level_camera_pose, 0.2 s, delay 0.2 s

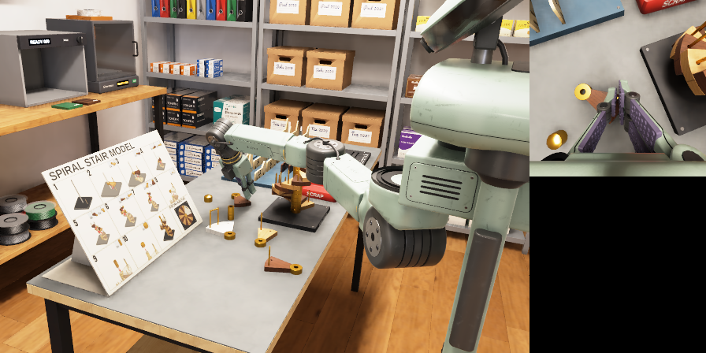R -31 556 1396, 33 87 37, 74 0 -67, 3. Base. Camera 604, 1 34 94, 100 -4 0
R492639599533587537574500433003 B500500500

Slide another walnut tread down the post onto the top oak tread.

R492636599533587537574500433000
